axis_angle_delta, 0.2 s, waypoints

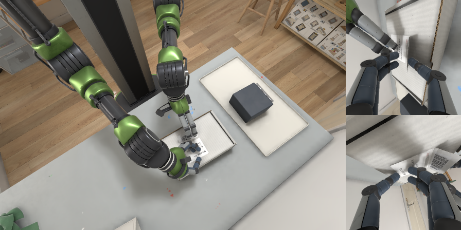R 611 -40 875, 8 65 -75, -93 32 17, 16, tips 0 -17 146, 12 18 147, -12 16 147. L 533 -10 887, 74 -15 -66, -64 17 -75, 19, tips 0 18 146, 12 -17 147, -12 -17 147. Base. Camera 667 -136 1497, -34 18 -92, 58 81 -6

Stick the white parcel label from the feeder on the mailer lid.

right position: -0.2 0.0 -1.0; rotation: -0.92 -0.26 0.27 0.5; gripper: 1.6; thumb: 0.0 0.0 0.0; index: 0.0 -0.3 0.1; middle: 0.0 0.0 0.0
left position: -0.1 0.0 -0.1; rotation: -0.34 -0.93 0.13 0.7; gripper: 1.8; thumb: 0.0 0.0 0.0; index: 0.0 0.0 0.0; middle: 0.0 0.0 0.0
base: 0.0 -0.1 0.0
